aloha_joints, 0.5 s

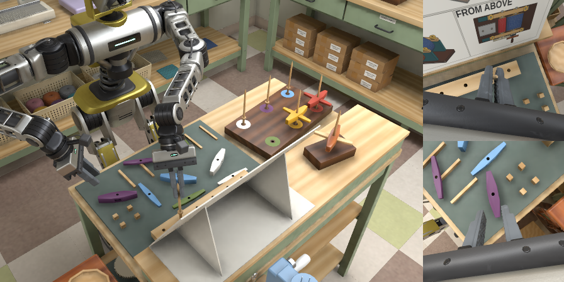R joints 84 84 -87 115 -76 63 -35, 403 -295 117, 23 43 -88, 88 -47 0, 27. L joints 92 -17 -97 37 -100 57 31, 620 -155 144, 50 -25 -83, -46 -89 -1, 5. Torso joints 385. Base. Camera 1229 -530 964, -58 46 -67, 62 78 0
[1.612, -0.291, -1.688, 0.649, -1.748, 1.001, 0.548, 0.05, 1.463, 1.470, -1.520, 2.015, -1.325, 1.097, -0.615, 0.24, 0.385, 0.000, 0.000, 0.000]

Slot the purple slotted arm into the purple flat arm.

[1.687, -0.208, -1.666, 0.777, -1.734, 1.063, 0.601, 0.00, 1.383, 1.455, -1.564, 2.002, -1.373, 0.993, -0.640, 0.29, 0.385, 0.000, 0.000, 0.000]
